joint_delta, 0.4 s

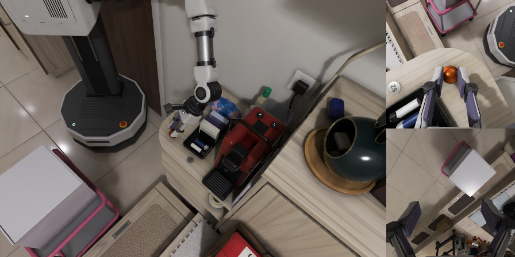R joints 157 0 74 0 -83 0, 564 -247 423, 0 0 -100, 0 100 0, 96. L joints 129 49 83 -2 -49 68, 538 481 48, 12 -49 -87, -97 -26 2, 24. Torso joints 560. Camera 979 486 794, -51 8 -86, 4 100 6

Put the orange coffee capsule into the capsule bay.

L491522309595217484497
